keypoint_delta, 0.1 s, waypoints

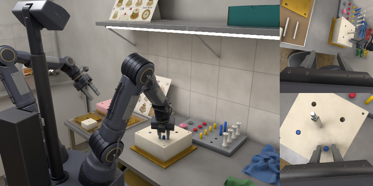R 101 631 1128, 8 94 33, 97 0 -24, 30. L -267 464 1306, 60 79 -9, 65 -55 -53, 64. Base. Camera 749, -1 33 94, 100 3 0

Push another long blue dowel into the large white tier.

R505478501496500500505500498 L501499499499501502498500501 B500500500
